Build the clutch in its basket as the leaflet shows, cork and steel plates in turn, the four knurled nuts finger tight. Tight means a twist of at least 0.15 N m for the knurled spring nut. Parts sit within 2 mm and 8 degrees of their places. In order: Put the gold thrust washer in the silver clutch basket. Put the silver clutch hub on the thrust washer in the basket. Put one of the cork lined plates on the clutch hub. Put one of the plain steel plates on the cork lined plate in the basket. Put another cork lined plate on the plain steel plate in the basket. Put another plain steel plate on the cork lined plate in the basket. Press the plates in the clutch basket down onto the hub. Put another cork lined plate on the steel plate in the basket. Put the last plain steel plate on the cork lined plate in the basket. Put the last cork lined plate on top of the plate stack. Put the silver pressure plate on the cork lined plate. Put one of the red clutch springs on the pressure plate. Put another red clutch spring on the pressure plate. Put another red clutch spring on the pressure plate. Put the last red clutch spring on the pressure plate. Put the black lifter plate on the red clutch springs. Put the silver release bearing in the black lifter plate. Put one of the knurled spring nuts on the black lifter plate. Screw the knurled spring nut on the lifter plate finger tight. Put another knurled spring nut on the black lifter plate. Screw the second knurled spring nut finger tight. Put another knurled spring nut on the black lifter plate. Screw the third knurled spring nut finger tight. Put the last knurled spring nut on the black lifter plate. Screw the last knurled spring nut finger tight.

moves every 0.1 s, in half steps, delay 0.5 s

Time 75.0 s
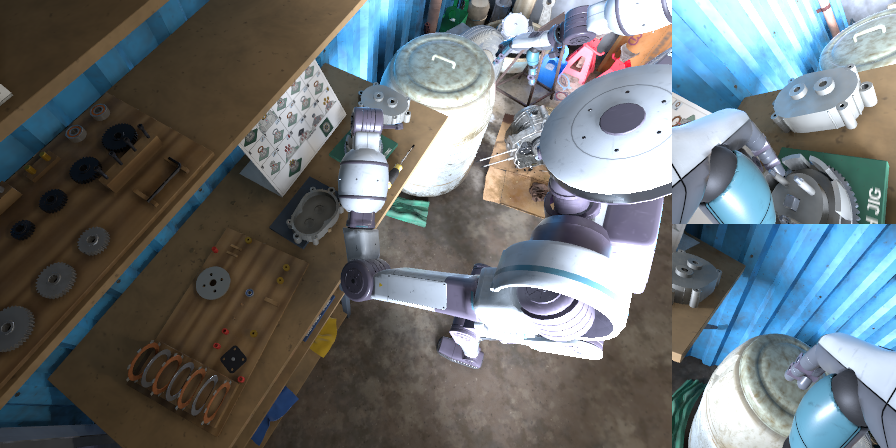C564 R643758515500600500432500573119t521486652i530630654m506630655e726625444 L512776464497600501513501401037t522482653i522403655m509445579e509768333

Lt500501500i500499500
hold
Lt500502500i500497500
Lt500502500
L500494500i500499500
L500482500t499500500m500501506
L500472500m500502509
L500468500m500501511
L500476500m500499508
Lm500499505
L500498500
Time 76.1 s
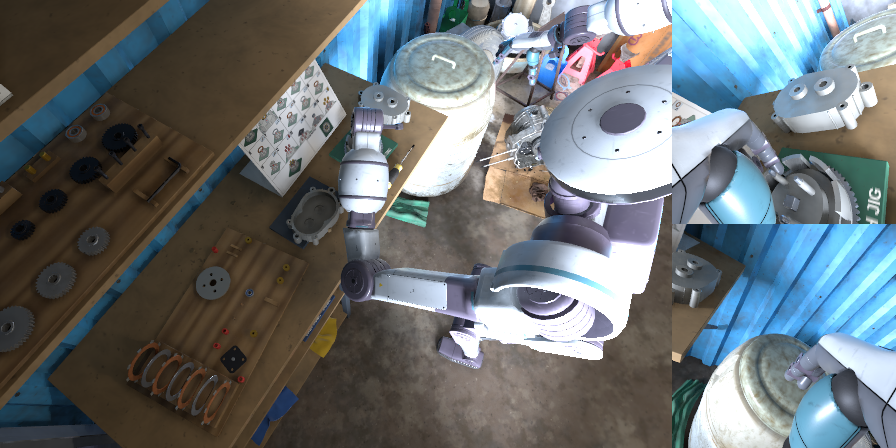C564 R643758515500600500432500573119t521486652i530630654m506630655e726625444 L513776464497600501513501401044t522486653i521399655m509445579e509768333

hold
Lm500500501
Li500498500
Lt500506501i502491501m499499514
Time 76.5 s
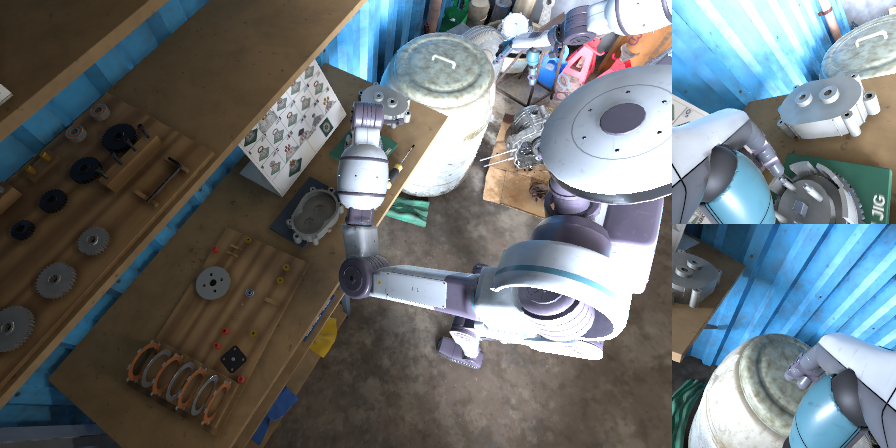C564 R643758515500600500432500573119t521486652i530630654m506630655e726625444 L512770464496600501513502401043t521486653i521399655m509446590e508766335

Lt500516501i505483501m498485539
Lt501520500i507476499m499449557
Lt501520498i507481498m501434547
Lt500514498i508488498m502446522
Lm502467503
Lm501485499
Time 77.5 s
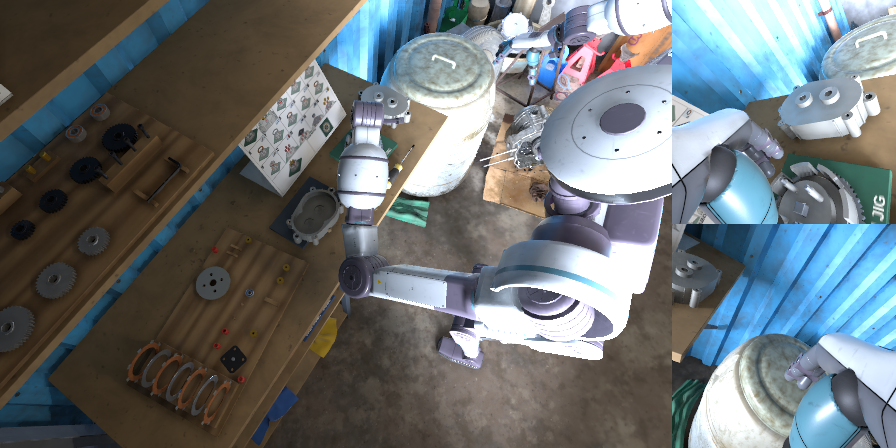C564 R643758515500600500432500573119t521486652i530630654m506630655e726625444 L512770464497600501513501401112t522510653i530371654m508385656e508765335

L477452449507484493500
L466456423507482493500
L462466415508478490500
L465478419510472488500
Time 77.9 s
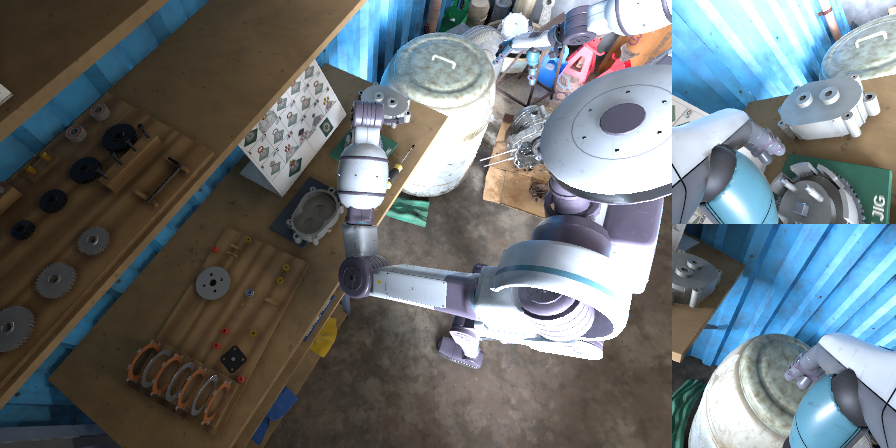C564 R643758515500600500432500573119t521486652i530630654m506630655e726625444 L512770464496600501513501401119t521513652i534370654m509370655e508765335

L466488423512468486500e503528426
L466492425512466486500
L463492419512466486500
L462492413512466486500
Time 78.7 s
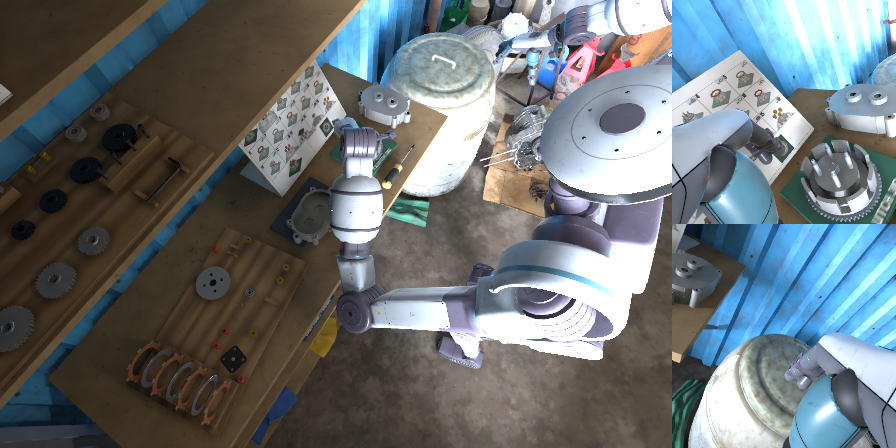C564 R643758515500600500432500573119t521486652i530630654m506630655e726625444 L502758440507599514542509410119t521513652i534370654m509370655e506772312

L454502393512468486500
L454502391510468488500
L454504391510470488500
L454504391510470488500
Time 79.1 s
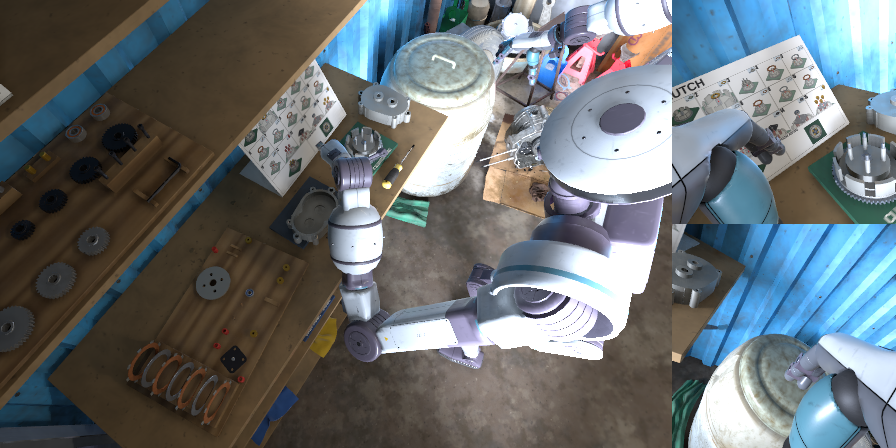C564 R643758515500600500432500573119t521486652i530630654m506630655e726625444 L493756420513595527566513426119t521513652i534370654m509370655e511779295

L454504393512470486500
L454502393512468488500
L454504393510468488500
L454504393510470488500
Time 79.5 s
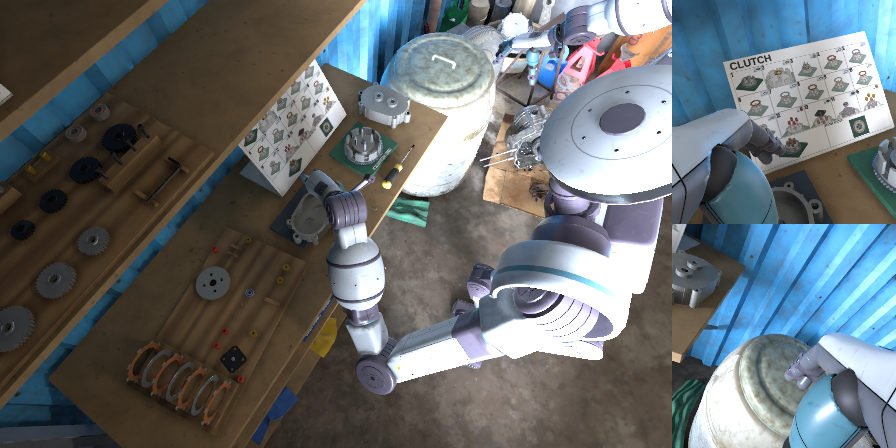C564 R643758515500600500432500573119t521486652i530630654m506630655e726625444 L485756401514591538580512442119t521513652i534370654m509370655e518784275

L454502393513470492500
L456502392514468497500
L458504394514468501500
L458504394513470506500
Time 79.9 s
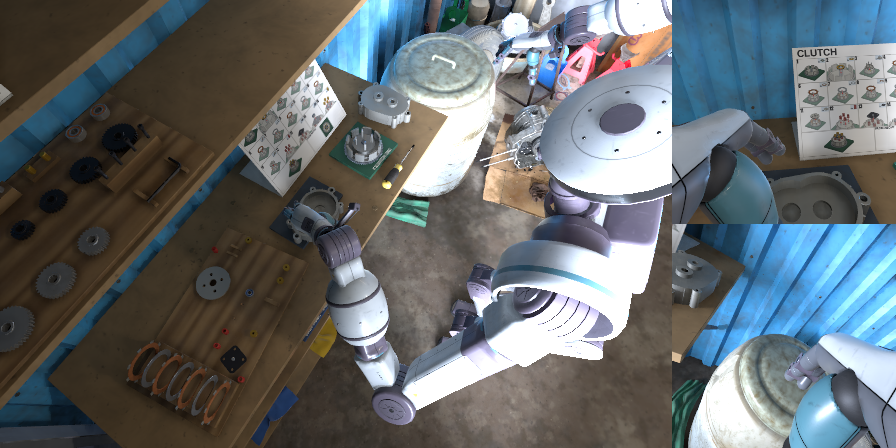C564 R643758515500600500432500573119t521486652i530630654m506630655e726625444 L474756376513586550593507464119t521513652i534370654m509370655e528786258

L458504394514468508500
L458504394516468509500
L458506394516468509500
L458506394514468510500
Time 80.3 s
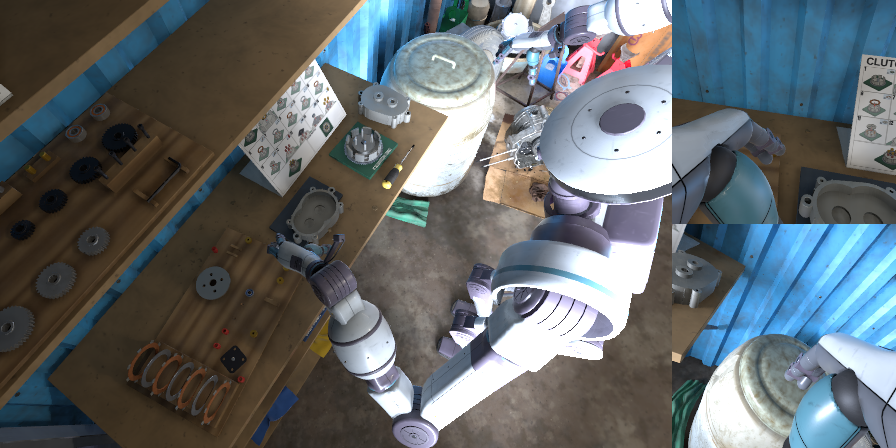C564 R643758515500600500432500573119t521486652i530630654m506630655e726625444 L464756354506580560599503486119t521513652i534370654m509370655e540788245

L456504394514468508500
L456506394516468507500
L457506396516466509500
L459508398516466509500
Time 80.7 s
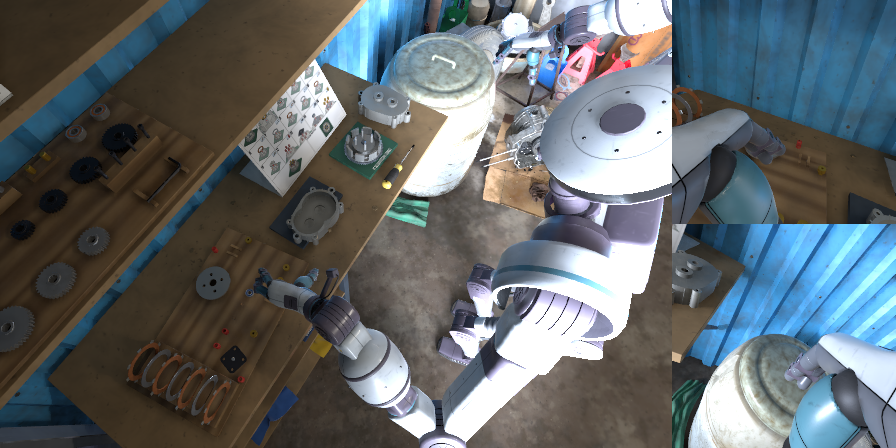C564 R643758515500600500432500573119t521486652i530630654m506630655e726625444 L455756335491573567600507506119t521513652i534370654m509370655e555792237

L459508400516466509500
L460510406518464509500
L463514411518464509500
L467516419516464509500
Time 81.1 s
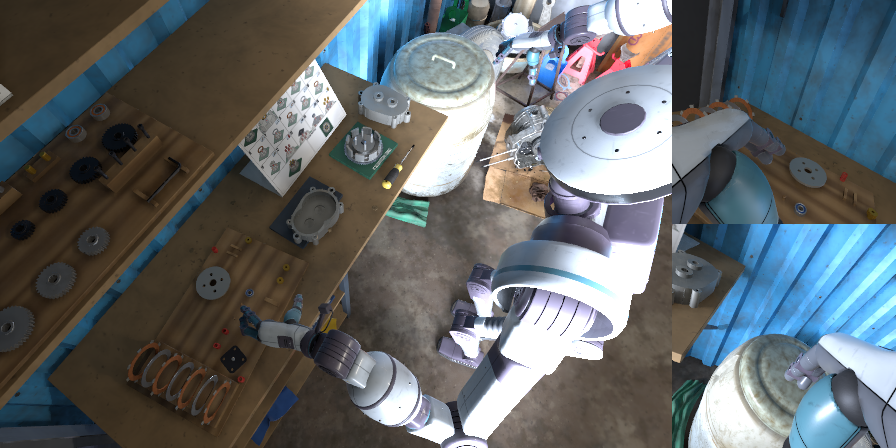C564 R643758515500600500432500573119t521486652i530630654m506630655e726625444 L445756310469563571594511531119t521513652i534370654m509370655e568797238

L468518425516464509500
L469518430518464509500
L469522432516466509500
L467526433514468508500
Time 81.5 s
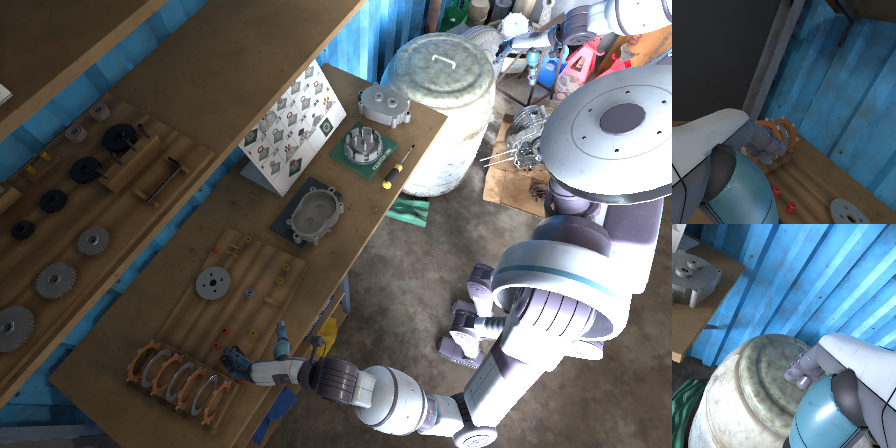C564 R643758515500600500432500573119t521486652i530630654m506630655e726625444 L435757289449552568583511554119t521513652i534370654m509370655e575802245

L464542427513472506500
L466552427511474506500e493510550
L474558448509478506500e504508534
L485554474507482505500e513508526
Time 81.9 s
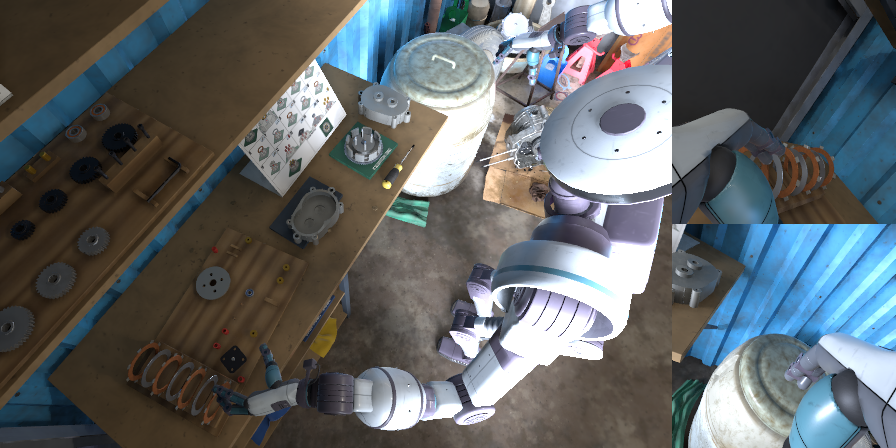C564 R643758515500600500432500573119t521486652i530630654m506630655e726625444 L428759272430540559567507574119t521514652i534370654m509370655e577808259

L495536493e510506521
Le503502514
L498500502500498500500
hold
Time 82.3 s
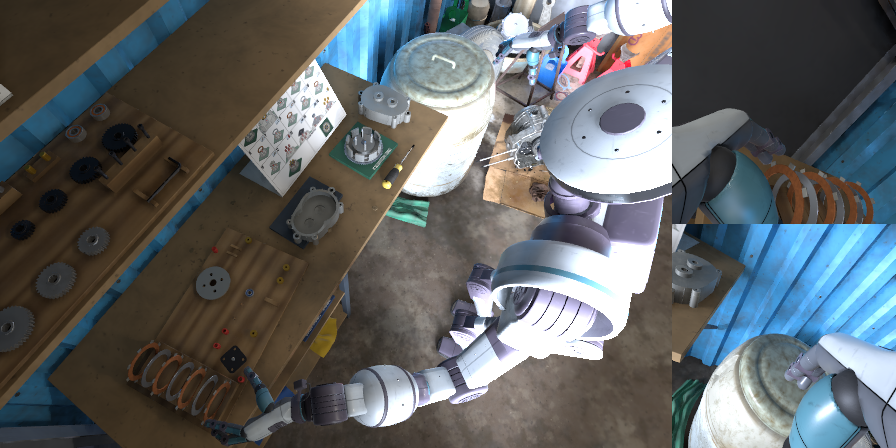C564 R643758515500600500432500573119t521486652i530630654m506630655e726625444 L421766256418532548551502586119t521514652i534370654m509370655e576811271

hold
hold
L487510506e497496484
L472518511e491494475
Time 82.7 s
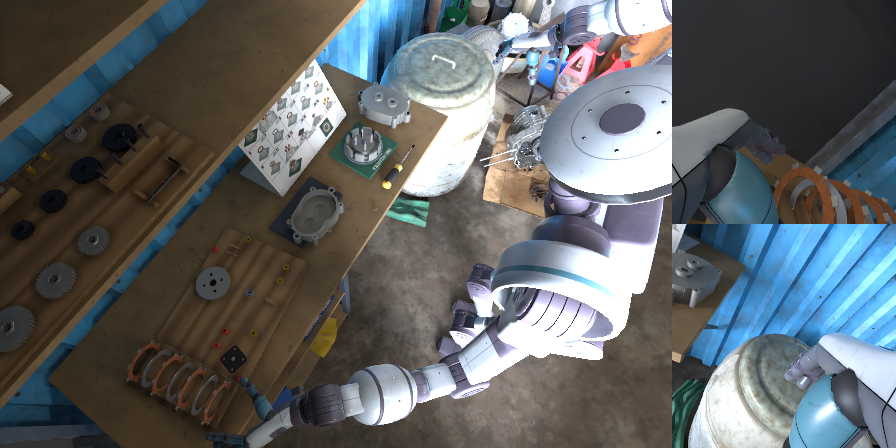C564 R643758515500600500432500573119t521486652i530630654m506630655e726625444 L419773252414528543545501589119t521514652i534370654m509370655e578812274

L464520515e481494487
L464516517e475498507
L466514516e474498515
L470512516e477498516
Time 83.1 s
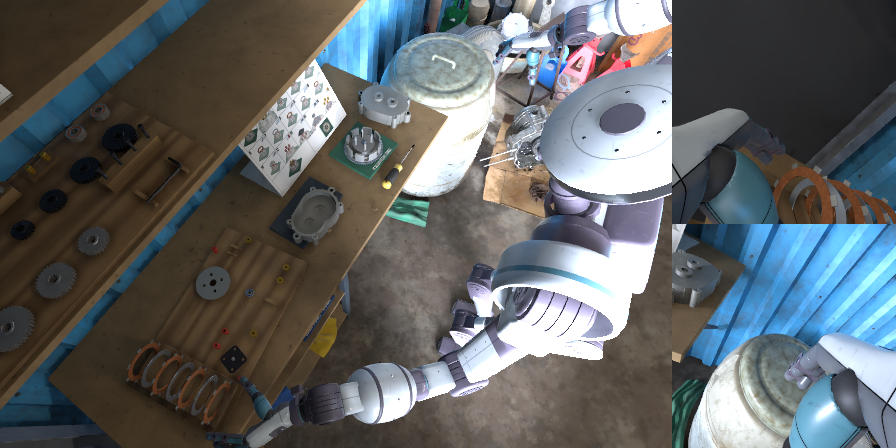C564 R643758515500600500432500573119t521486652i530630654m506630655e726625444 L419773252414528542544501590119t521514652i534370654m509370655e577812275

L481504509e486498511
L494504503500498500500e495500505
Le500500502
hold
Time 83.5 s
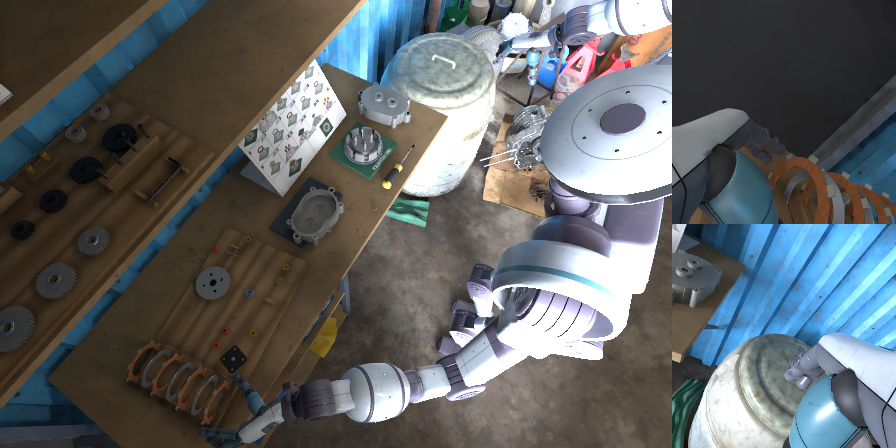C564 R643758515500600500432500573119t521486652i530630654m506630655e726625444 L412777255414528542544501590119t521514652i534370654m509370655e574811273

Lt500492502i500502501m500501500
Lt500489502i500505501m500505500
hold
Lt500494500i500505500m500505500
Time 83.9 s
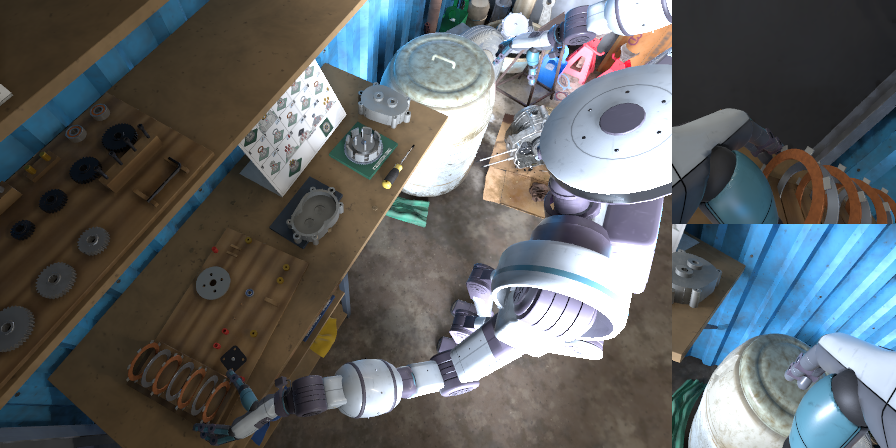C564 R643758515500600500432500573119t521486652i530630654m506630655e726625444 L408779257414528542544501590119t521514652i534370654m509370655e571811275

Lt500501500i500505500m500501500
Li500505500
Li500506500
Li500505500
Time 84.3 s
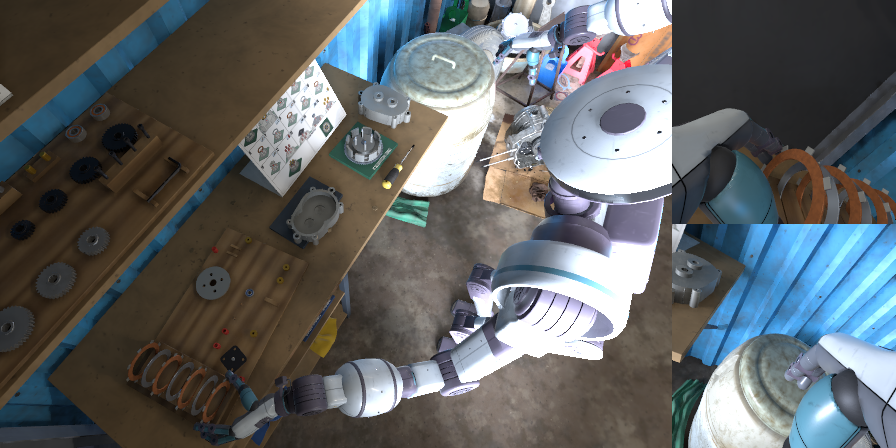C564 R643758515500600500432500573119t521486652i530630654m506630655e726625444 L408779257413528541543501590115t521508653i534372654m509371654e571811275

Li500505500
Lt500495501i500501500m500502500
Lt500490502i500502501m500504501
Lt501486502i500504501m500506500
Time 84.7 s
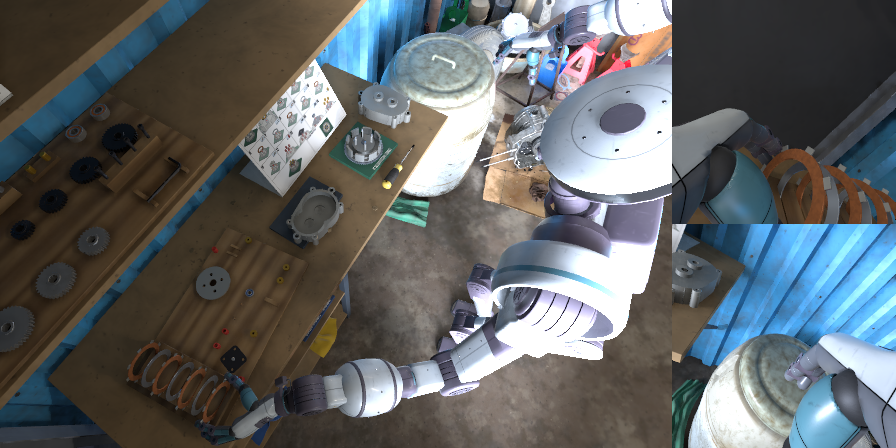C564 R643758515500600500432500573119t521486652i530630654m506630655e726625444 L408779257413528541543501590109t521506653i533379655m509374654e571811275

L500498500t501488502
L500494498i500506501m500505500
L500486498
L502474500
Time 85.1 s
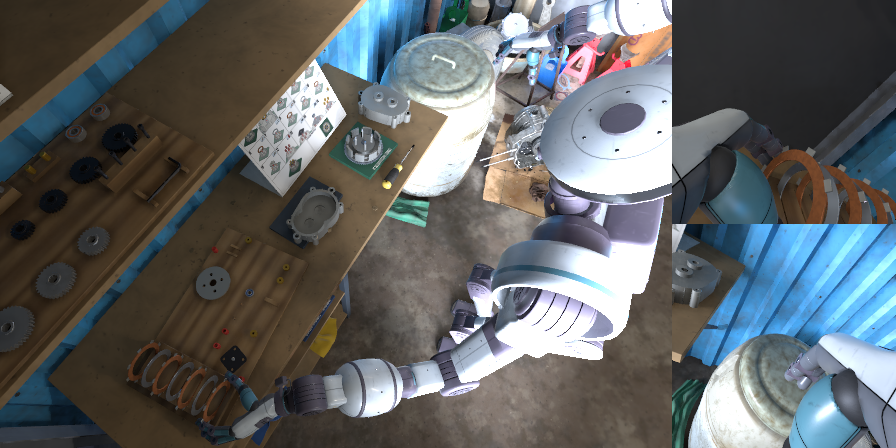C564 R643758515500600500432500573119t521486652i530630654m506630655e726625444 L408779257413528541543501590107t521506653i533382654m509375654e571811275

L502466500
L500460500
L500460500
L500474500
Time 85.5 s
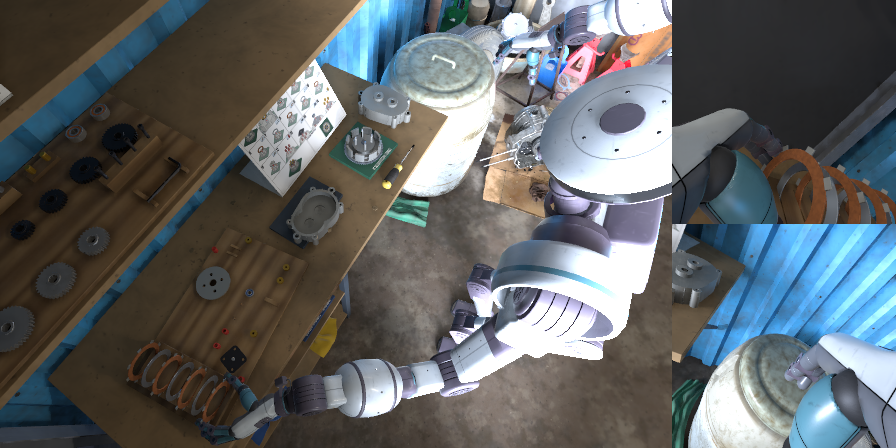C564 R643758515500600500432500573119t521486652i530630654m506630655e726625444 L408778257413528542544501590105t521504654i533382655m509375654e571811275

hold
hold
L502476502500504498500
L505454507497508496500
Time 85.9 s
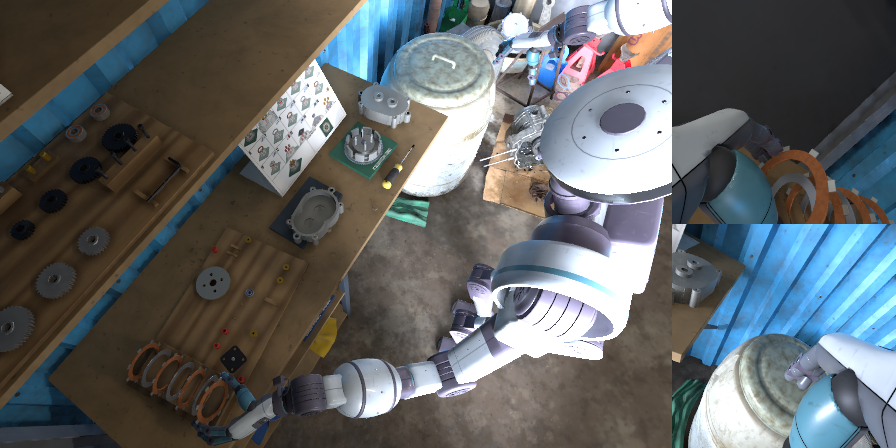C564 R643758515500600500432500573119t521486652i530630654m506630655e726625444 L408771257413528541543501590103t521503654i534381655m509378655e568810274

L516436530493512495500
L526438554491516494500e493486452
L536446573488520492500
L539460578486524492500
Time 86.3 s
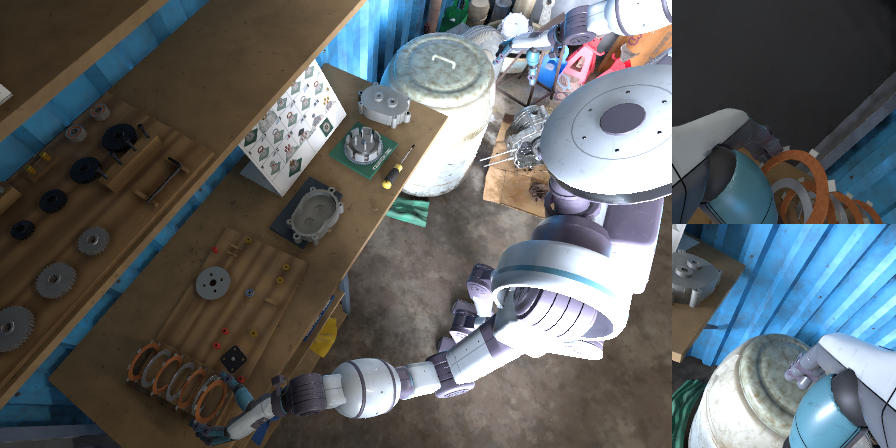C564 R643758515500600500432500573119t521486652i530630654m506630655e726625444 L408769257414528542544501590103t521503654i534381655m509378655e567810274

L537474581486528490500
L534480577484532489500
L537484579483534487500
L540486586481534487500e483468432
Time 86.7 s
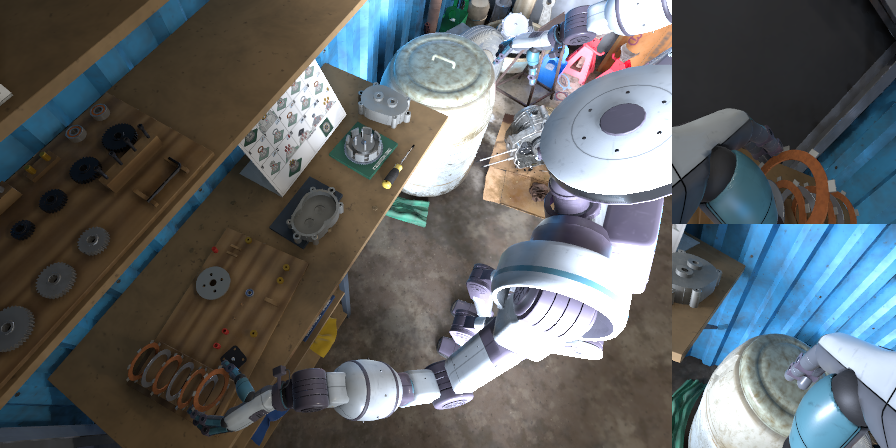C564 R643758515500600500432500573119t521486652i530630654m506630655e726625444 L412756264419534548552503586103t521503654i534381655m509378655e564807267

L543488592481532487500e479468441
L544490598483532487500
L547492601483532487500
L547494601483530487500
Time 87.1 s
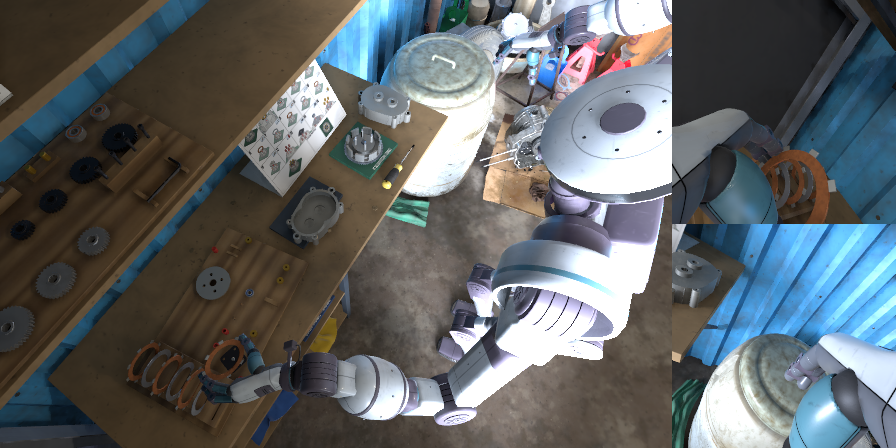C564 R643758515500600500432500573119t521486652i530630654m506630655e726625444 L420752279429543556565508576103t521503654i534381655m509378655e564804257

L547496601486528488500
L545496602486528488500
L545498602486528488500e449474497
L545496602486528488500e443472502
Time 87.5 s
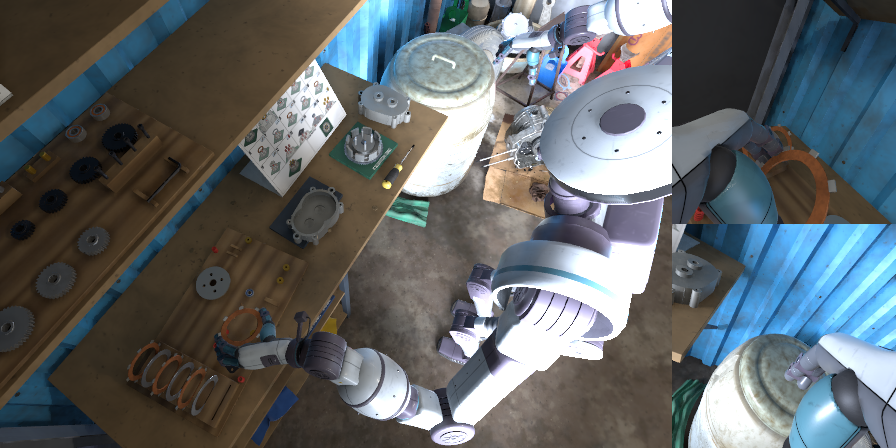C564 R643758515500600500432500573119t521486652i530630654m506630655e726625444 L430750301449558564582510556103t521503654i534381655m509378655e560799246

L547496601486528488500e440476515
L547496603486528488500e436478526
L545498604486528490500e433478537
L546498606486526490500e433480545
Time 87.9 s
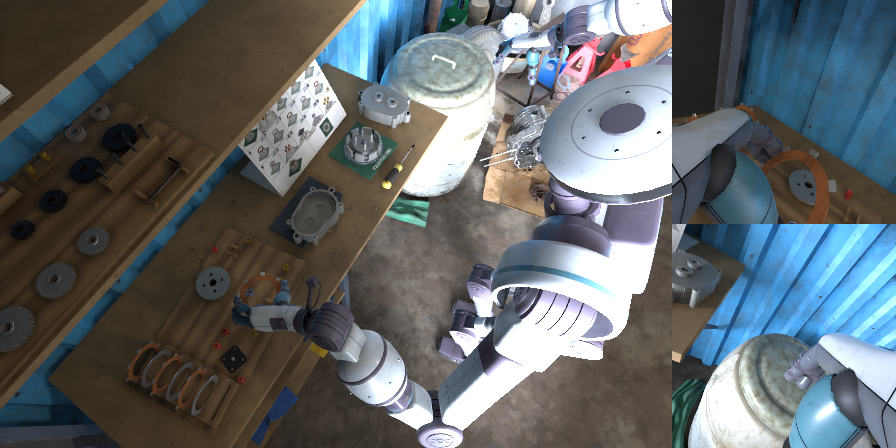C564 R643758515500600500432500573119t521486652i530630654m506630655e726625444 L441749322467569565592508538103t521503654i534381655m509378655e552794244

L545498604486526492500
L548494605487526494500
L548496605486528501500
L550496605485528505500
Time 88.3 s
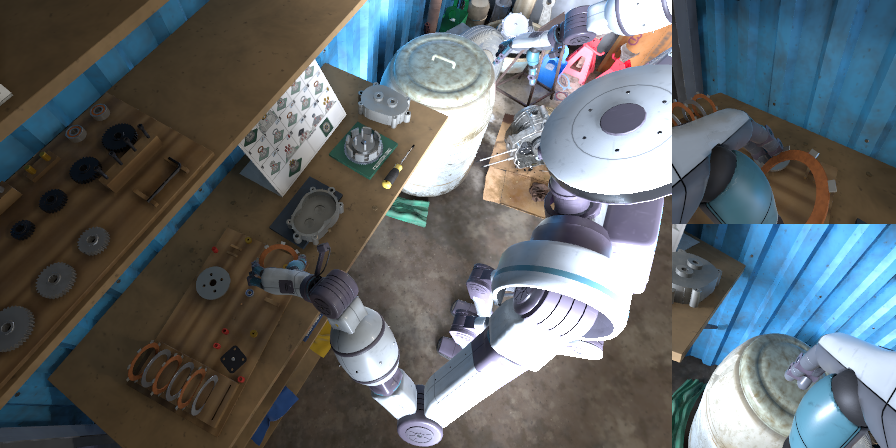C564 R643758515500600500432500573119t521486652i530630654m506630655e726625444 L452749343484577562598504520103t521503654i534381655m509378655e540789247

L549498603485526507500
L550496605485526507500
L548498605485526507500
L550498605485526507500
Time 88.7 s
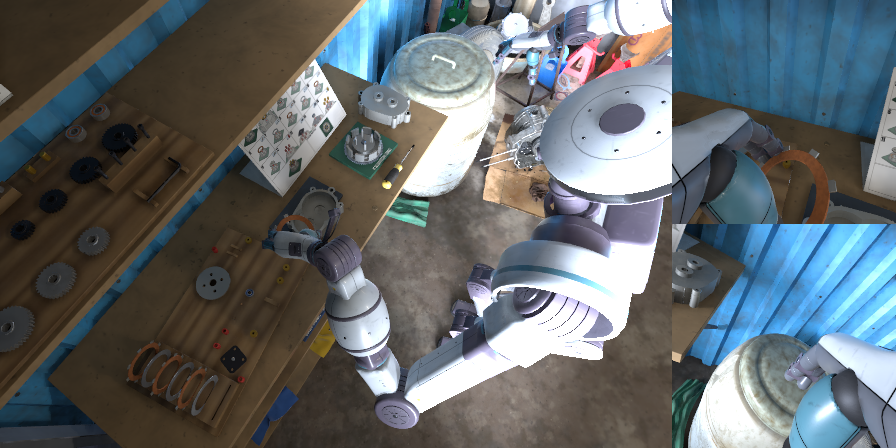C564 R643758515500600500432500573119t521486652i530630654m506630655e726625444 L461749361497583556600501504103t521503654i534381655m509378655e527785257

L550498605485526509500
L551498602485526509500t501492501i499507501e468476583
L551498602485526507500e471472585
L549498603485526507500e473472588
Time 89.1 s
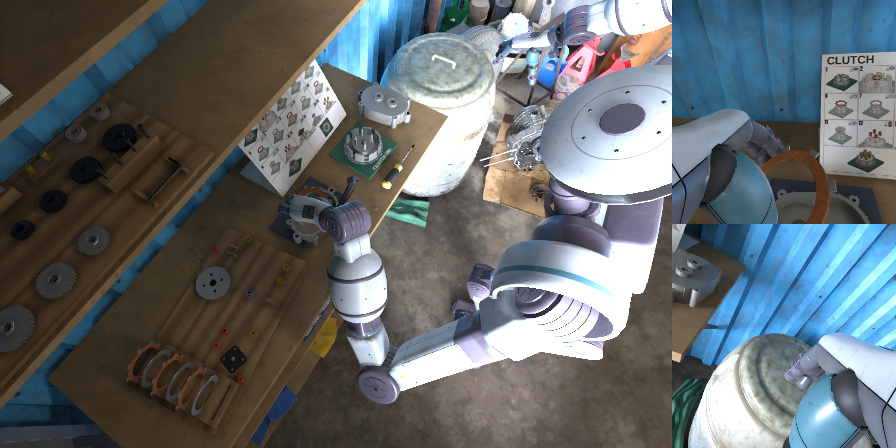C564 R643758515500600500432500573119t521486652i530630654m506630655e726625444 L473749385503590544598506482103t521503654i534381655m509378655e518782272

L550500605485528507500
L552504604483530509500
L549504601483532509500
L548508597481532509500e485460582
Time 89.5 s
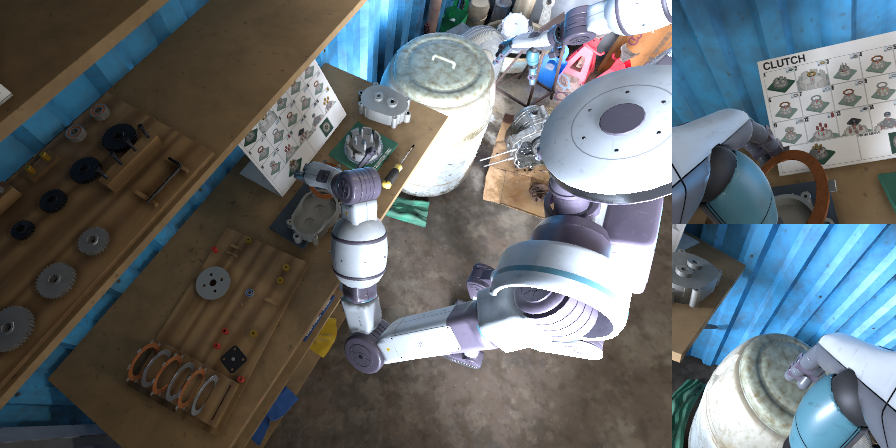C564 R643758515501600500432500573119t521486652i530630654m506630655e726625444 L483749406505594533593508464103t521503654i533382655m509378655e510778290

L545510591481532509500e469440565
L542512586483530509500e456418549
L539516582485528509500e450402540
L539524580487526506500e466416547
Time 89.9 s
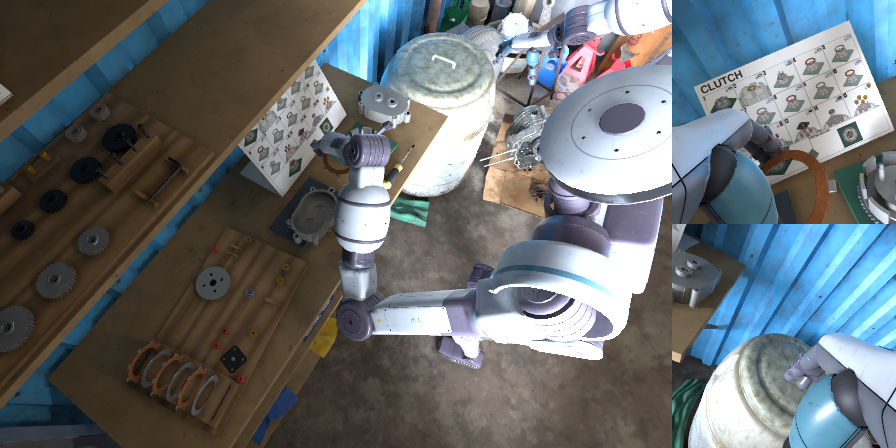C564 R643758515500600500432500573119t521486652i530630654m506630655e726625444 L494750427504598520583508444103t522503654i533382655m509378655e505772309

L539540580489522506500e494454556
L538556576491520504500e517490558
L528564556492518503500e519510537
L513568528494514503500e514520512
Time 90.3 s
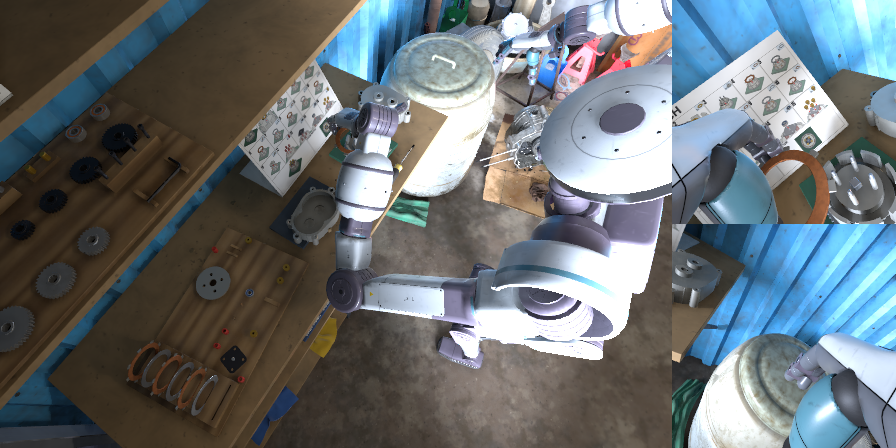C564 R643758515500600500432500573119t521486652i530630654m506630655e726625444 L503753445500600505568504427103t522504654i533382655m509378655e499759324

L503562508e511526494
L500550500t499491501i500507501e510524488
L500530498
hold
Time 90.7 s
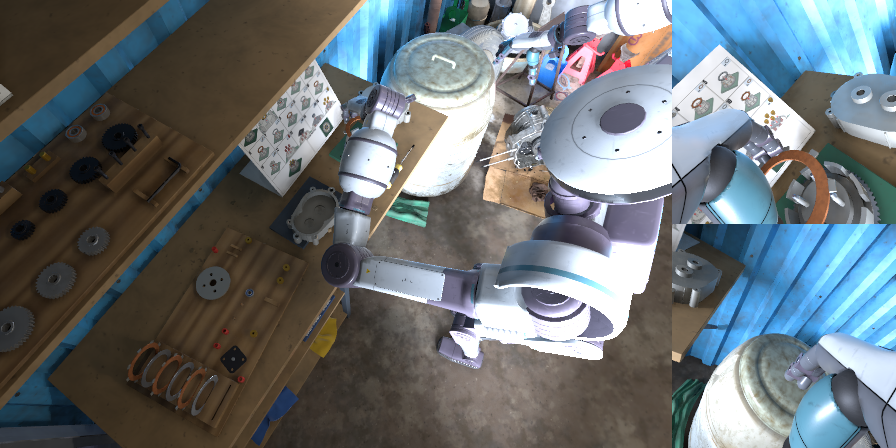C564 R643758515500600500432500573119t521486652i530630654m506630655e726625444 L511762461495600495555499417103t522503654i533382655m509378655e497748336

hold
hold
Lt501494501i500505501m500501500
Lt500498500i500502500
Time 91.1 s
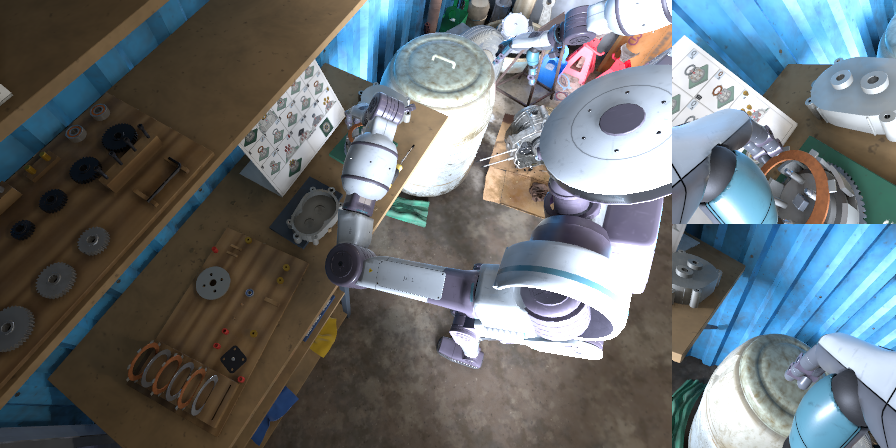C564 R643758515500600500432500573119t521486652i530630654m506630655e726625444 L512773463493600494552498414103t521503654i533382655m509378655e499752337

Lt500501500i500499500m500499500
hold
Li500499500m500499500
Lt500500501i500499500m500498500
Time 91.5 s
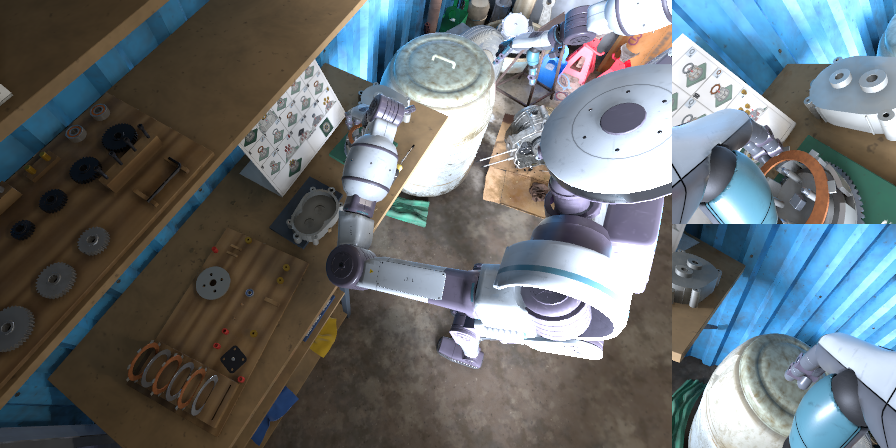C564 R643758515500600500432500573119t521486652i530630654m506630655e726625444 L512774463493600494552498414103t521503653i533382655m509378655e500752336

Lt500503500i500497500m500497500
Lt500507499i500495501m500493500
Lt501507498i500495500
Li500496500
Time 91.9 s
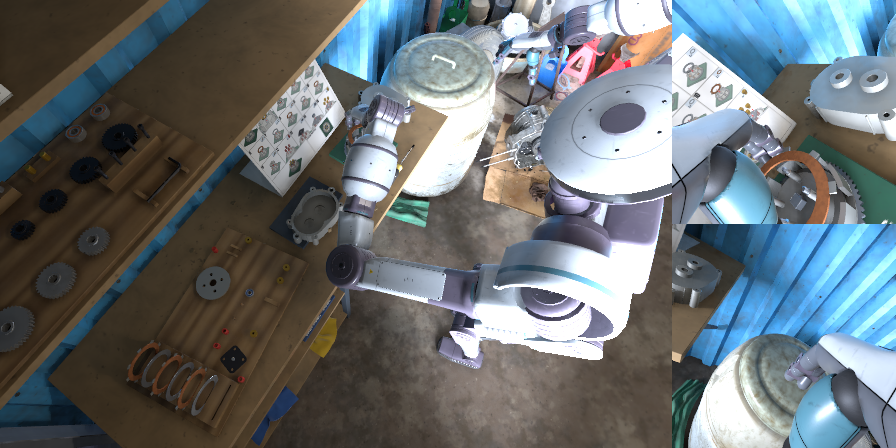C564 R643758515500600500432500573119t521486652i530630654m506630655e726625444 L512774463493600494552498414106t521505653i533380654m509377655e500753336

Li500497499
hold
Lt500501500
hold
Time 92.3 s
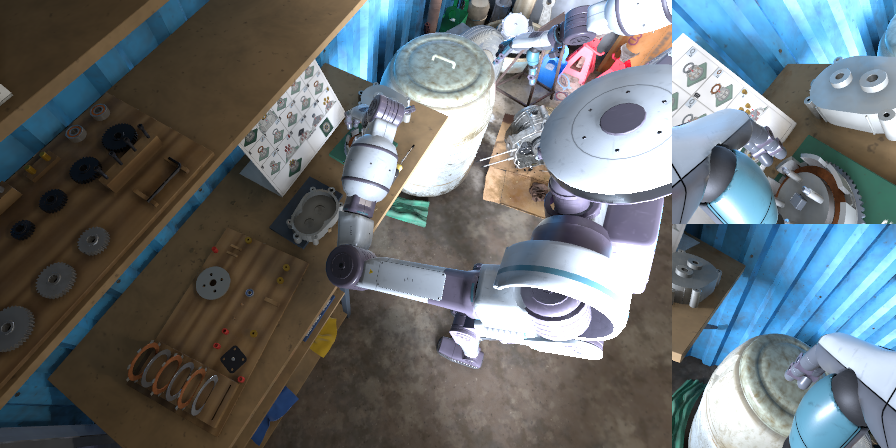C564 R643758515500600500432500573119t521486652i530630654m506630655e726625444 L512774463493600494552498414117t520510653i534374655m509372655e500753336

hold
hold
L500498500
L497478496502496498500
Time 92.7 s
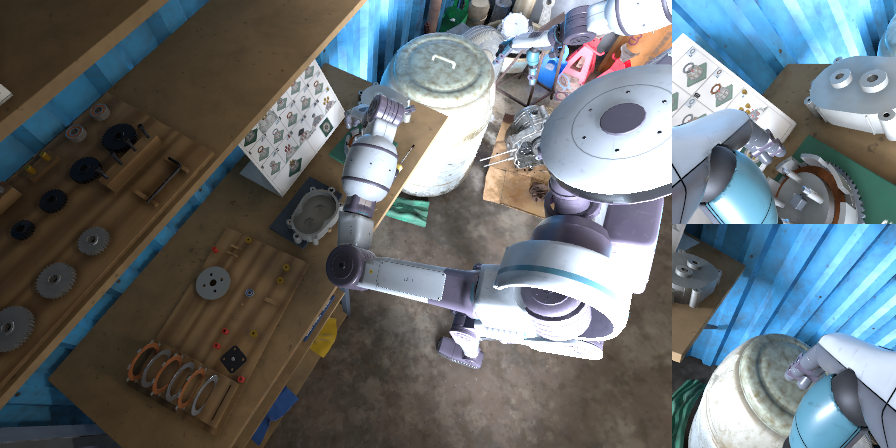C564 R643758515500600500432500573119t521486652i530630654m506630655e726625444 L512774463493600494552498414119t521513652i534372654m509370655e500753336

L494456487504492497500
L480442459508488497500
L467444431509484496500
L456454415513480494500e477506421
L455468411515476491500e482514414
L455482411517472491500e492524410
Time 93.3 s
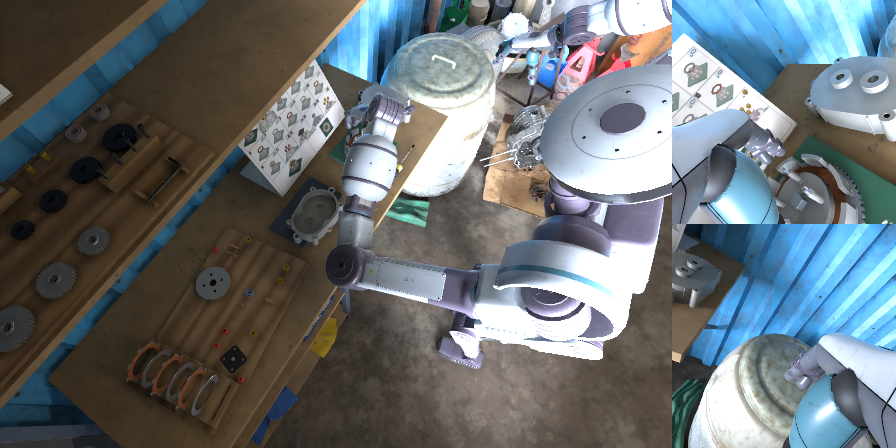C564 R643758515500600500432500573119t521486652i530630654m506630655e726625444 L512772463494600494552498415119t521514652i534371654m509370655e499752336

L458488412518468489500e500532409
L457490408518466489500e507532403
L453492401518466489500e509530395
L450494393519468491500e514528388
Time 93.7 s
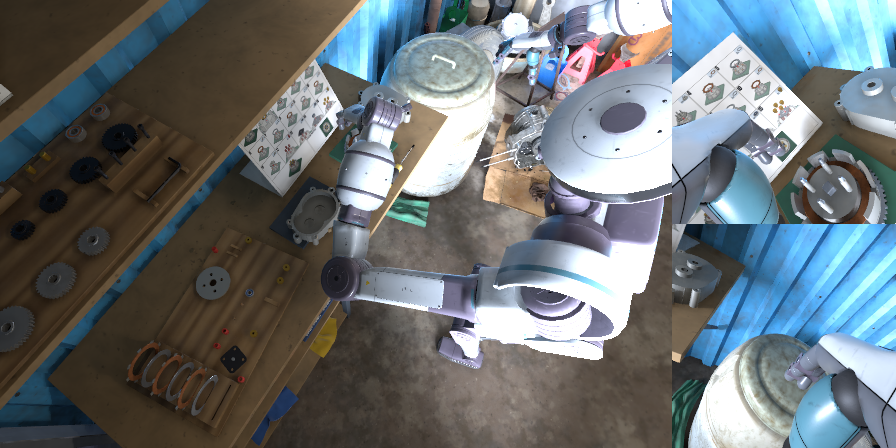C564 R643758515500600500432500573119t521486652i530630654m506630655e726625444 L506761451497600501561503421119t521514652i534371654m509370655e496752326

L449500389519470491500e519526383
L447500390517472491500e523520382
L447502390515472491500e527514383
L450502391515472491500e532508384
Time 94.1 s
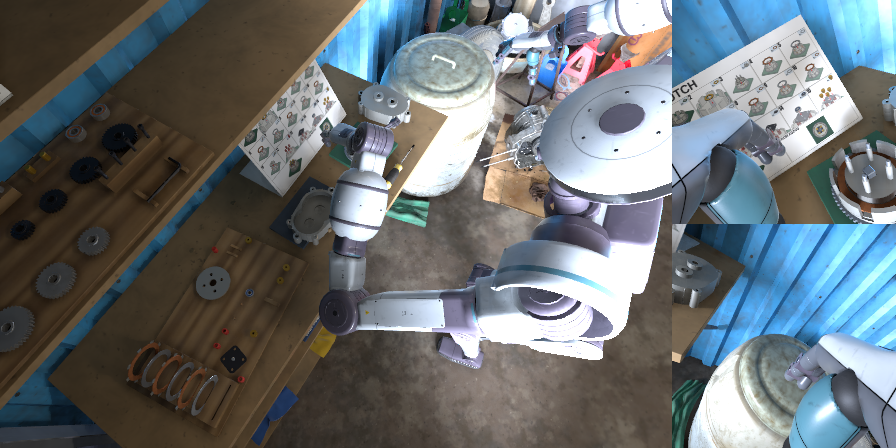C564 R643758515500600500432500573119t521486652i530630654m506630655e726625444 L497758433504599515577507437119t521514652i534371654m509370655e495758307

L450502391515472491500e536504384
L450502391515474491500e540498385
L450502391517474491500e544494386
L448502392517474493500e549488387
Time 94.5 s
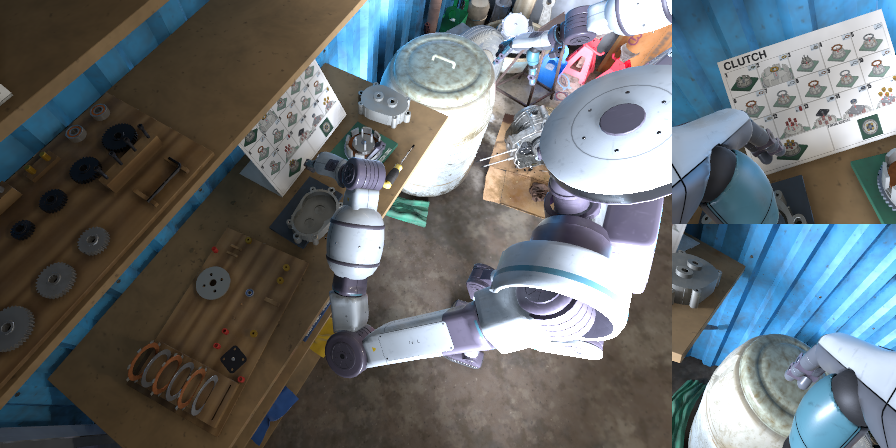C564 R643758515500600500432500573119t521486652i530630654m506630655e726625444 L487756411506595530590508457119t521514652i534371654m509370655e499763282

L450504393515472493500e550482393
L450502393515472491500
L450502391515474493500
L452502391516474499500
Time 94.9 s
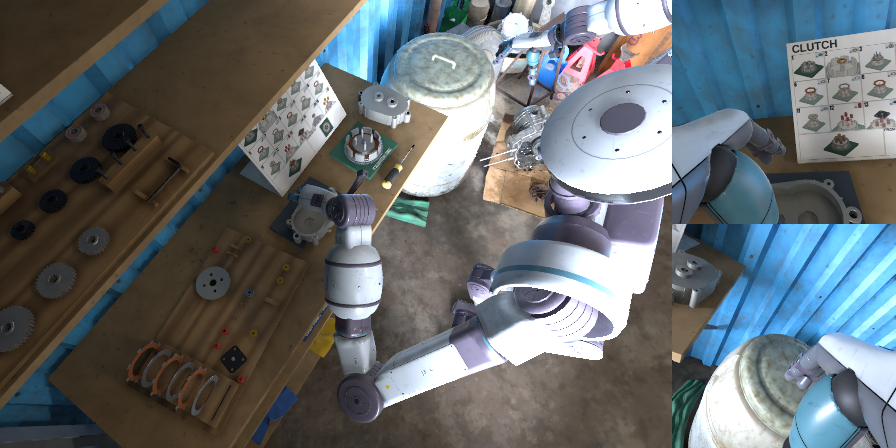C564 R643758515500600500432500573119t521486652i530630654m506630655e726625444 L476757389505591541597506476119t521514652i534371654m509370655e506764258

L452504393515474505500
L454504393514472510500e571466410
L454502393514472512500e572466418
L455502396514474512500e573476430
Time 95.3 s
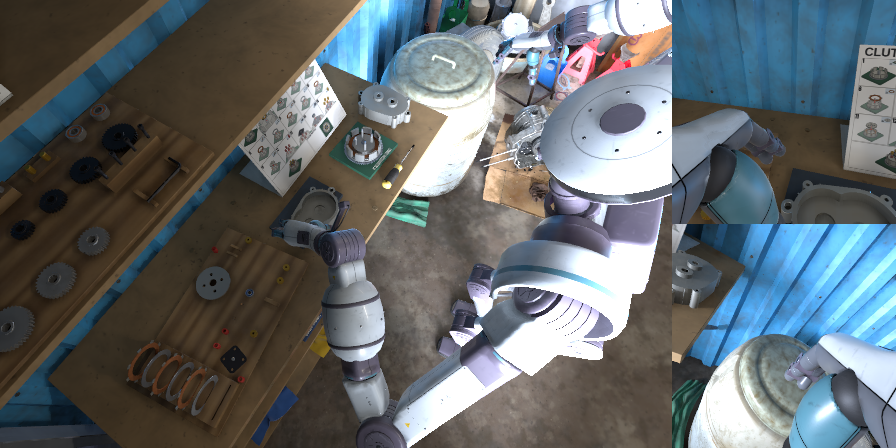C564 R643758515500600500432500573119t521486652i530630654m506630655e726625444 L465757367501585553600501496119t521514652i534371654m509370655e517761235

L455504398514474510500e572494448
L455506396514472510500e575514464
L454506394514472512500e577532478
L454506394514472512500e575546490
